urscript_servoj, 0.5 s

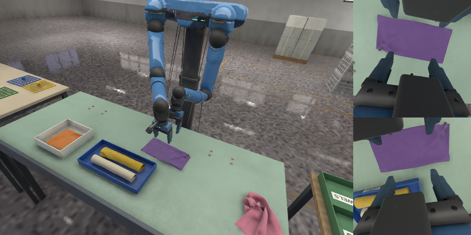R joints -33 47 45 5 -100 -142, 555 120 175, -15 0 -99, 7 100 -1, 77. L joints -16 -1 118 -5 -101 10, 462 125 173, 29 0 -96, -7 -100 -2, 77. Torso joints 773. Base. Camera 1186 446 824, -75 -31 -58, -43 90 8
servoj([-0.5829, 0.8279, 0.7854, 0.0857, -1.7438, -2.4787]) # right
rq_move(46) # right
servoj([-0.2791, -0.0195, 2.0682, -0.0831, -1.7606, 0.1783]) # left
rq_move(46) # left
set_torso([0.773])
set_base([0.000, 0.000, 0.0000])

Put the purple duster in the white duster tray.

servoj([-0.5820, 0.8296, 0.7827, 0.0856, -1.7431, -2.4794]) # right
servoj([-0.2798, -0.0211, 2.0696, -0.0834, -1.7600, 0.1790]) # left
set_torso([0.720])
set_base([0.000, 0.000, 0.0003])
